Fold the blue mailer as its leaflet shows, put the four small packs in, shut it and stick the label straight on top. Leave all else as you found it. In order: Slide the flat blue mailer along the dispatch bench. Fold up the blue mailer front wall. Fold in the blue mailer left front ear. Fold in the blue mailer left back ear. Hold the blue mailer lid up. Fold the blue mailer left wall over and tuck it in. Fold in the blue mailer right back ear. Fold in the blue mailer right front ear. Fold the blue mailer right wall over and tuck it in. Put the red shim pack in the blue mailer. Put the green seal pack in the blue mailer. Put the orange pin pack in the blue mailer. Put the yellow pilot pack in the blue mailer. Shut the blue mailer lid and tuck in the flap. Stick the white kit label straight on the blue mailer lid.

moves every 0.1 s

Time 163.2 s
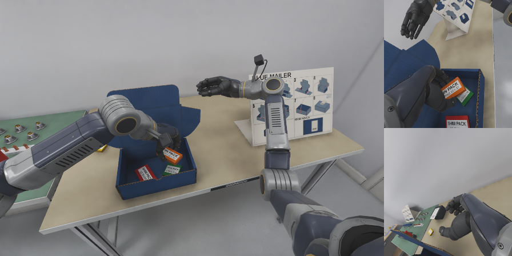C538 R507561386405521475475500597045t515517625i521577625m504577625r488577622l473580609e560601312 L478598339499600500442499419037t515480624i521428626m505429625r488429621l472431609e397567283

L499535499
L499531499
L500523499
L500516499m500507498r500502500
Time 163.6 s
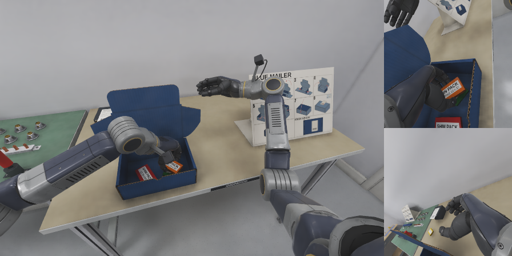C538 R507561386405521475475501597045t515517625i521577625m504577625r488577622l473580609e560601312 L478610339500600500442499419037t515480624i521428626m505429625r488429621l472431609e396575280

L500513499
L499511498e500505498
L499506498e498501498
hold
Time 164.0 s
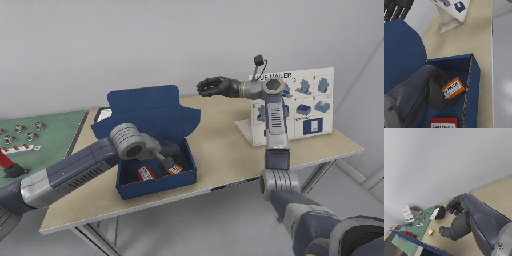C538 R507562386405521475475500597045t515517625i521577625m504577625r488577622l473580609e560601312 L478614339500600500442500418037t515480624i521428626m505429625r488429622l472431609e396578279

L500501499
hold
L500499499500500500500
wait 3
Lt500487498m500506498
Lt500495499i500502499m500502499r500501500
Lt500501500i500499500m500499500r500499500l500499500
Lt500502500i500498500m500498500r500498500l500498500
Lt500503500i500497500m500497500r500496500l500496500
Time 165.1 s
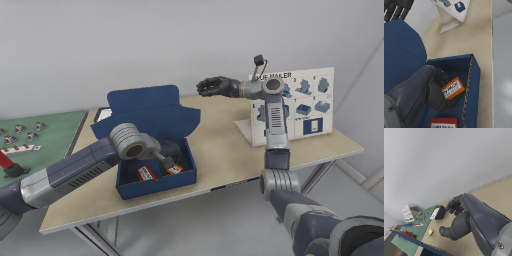C538 R507562386405521475475500597045t515517625i521577625m504577625r488577622l473580609e560601312 L478614339500600500442500418041t515482624i521426625m504427625r488428622l472431609e396577279

Lt500504500i500496500m500496500r500495500l500495500
L499500499t500509500i500490500m500489500r500488500l500484500
Lt500516500i500483500m500483500r500485500l500482499
Lt500519500i500482500m500481500r500483500l500480497
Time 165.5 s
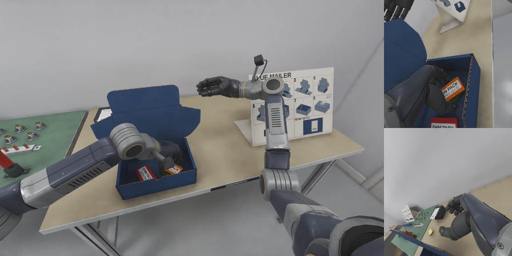C538 R507562386405521475475500597045t515517625i521577625m504577625r488577622l473580609e560601312 L478614339500600500442500418067t515494625i521413626m504413626r488414622l472413609e396577279

Lt500514500i500486500m500485500r500485500l501488497
hold
Ll500496498
L500499499
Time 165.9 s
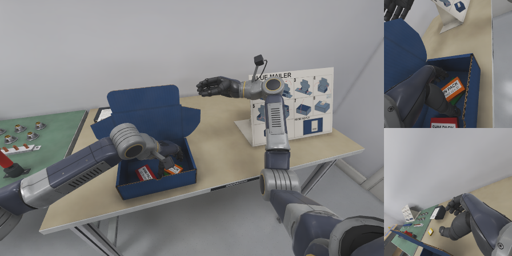C538 R507562386405521475475500597045t515517625i521577625m504577625r488577622l473580609e560601312 L478614339500600500442500418088t515505625i521402626m504402626r487402622l473403606e396578279

L500494499
L500486499
L501475499
L502465499
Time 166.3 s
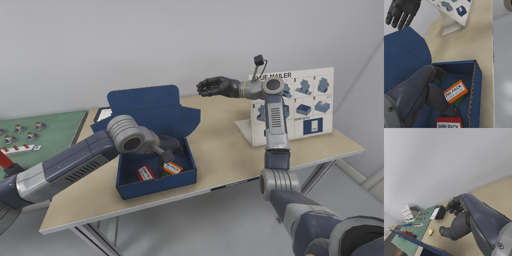C538 R507562386405521475475500597045t515517625i521577625m504577625r488577622l473580609e560601312 L479606340500600500442500418088t515505625i521402626m504402626r487402622l472401605e396575280

L498454498e502474507
L492446494500499500500e496469502
L480449484500498500500e488475493
L468457473500498499500e476484480
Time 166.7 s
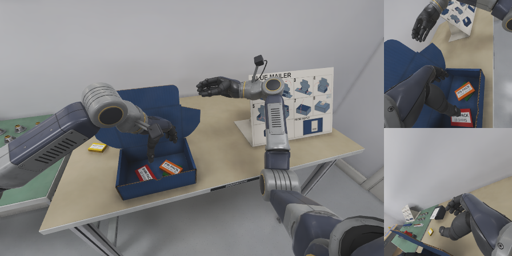C538 R507562386405520475475500597045t515517625i521577625m504577625r488577622l473580609e559600312 L473585335500600500444500417088t515505625i521402626m504402626r487402622l472401605e394563281

L458467467499497499500e470492471
L453475466499496499500e469497465
L450480467499496498500e470502460
L446483470499495498500
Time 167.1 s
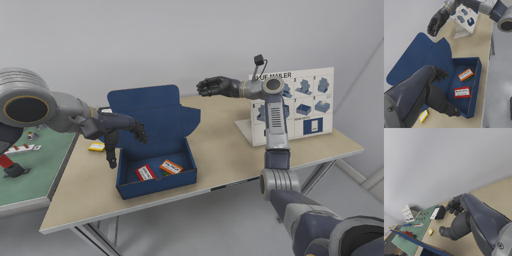C538 R507561386405521475475500597045t515517625i521577625m504577625r488577622l473580609e560601312 L452574321503600500449502414088t515505625i521402626m504402626r487402622l472401605e381561265

L443486479499494498500
L440487490499493498500
L438489501498492497500e488505469
L438493510498491497500
